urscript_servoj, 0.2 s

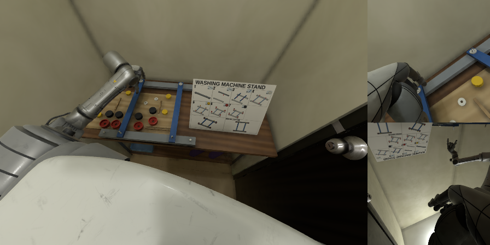R joints -58 13 -19 94 -10 101 -120, 80 -290 192, 44 -35 82, 52 85 9, 104, tips 9 -10 133, 25 112 135, 7 113 135, -11 113 131. L joints 7 50 -6 116 30 -80 41, 570 482 190, 0 0 -100, -96 -27 0, 74, tips 9 11 133, 16 -112 134, 7 -47 80, -11 -44 71. Torso joints 854. Base. Camera 114 28 718, 49 20 -85, 38 -93 0
servoj([-1.0207, 0.2198, -0.3236, 1.6354, -0.1788, 1.7567, -2.0985]) # right
rq_move(0) # right
set_thumb([0.009, -0.010, 0.133]) # right
set_index([0.025, 0.112, 0.135]) # right
set_middle([0.007, 0.113, 0.135]) # right
set_ring([-0.011, 0.113, 0.131]) # right
servoj([0.1254, 0.8777, -0.0987, 2.0221, 0.5254, -1.3956, 0.7090]) # left
rq_move(74) # left
set_thumb([0.009, 0.011, 0.133]) # left
set_index([0.016, -0.112, 0.134]) # left
set_middle([0.007, -0.047, 0.080]) # left
set_ring([-0.011, -0.044, 0.071]) # left
set_torso([0.854])
set_base([0.000, 0.000, 0.0000])

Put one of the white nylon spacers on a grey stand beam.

servoj([0.1186, 0.8688, -0.1053, 2.0063, 0.5136, -1.3753, 0.7032]) # left
rq_move(99) # left
set_thumb([0.010, 0.002, 0.134]) # left
set_index([0.016, -0.103, 0.135]) # left
set_middle([0.007, -0.047, 0.081]) # left
set_base([0.000, 0.000, 0.0003])
